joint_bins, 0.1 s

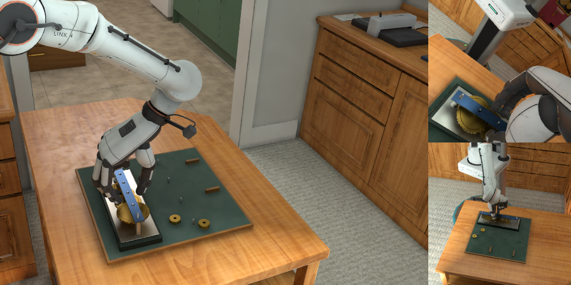R joints -41 46 80 -17 103 165, 429 379 90, 4 7 -100, -95 -30 -5, 35, tips 21 38 176, 34 94 178, 9 94 178, -15 60 85, -31 57 78. Torso joints 520. Base. Camera 506 -515 792, 11 84 -53, 99 -9 7

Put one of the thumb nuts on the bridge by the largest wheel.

128 128 128 128 128 128 65 128 128 128 128 128 128 128 128 128 128 128 128 128 128 130 128 128 128 128
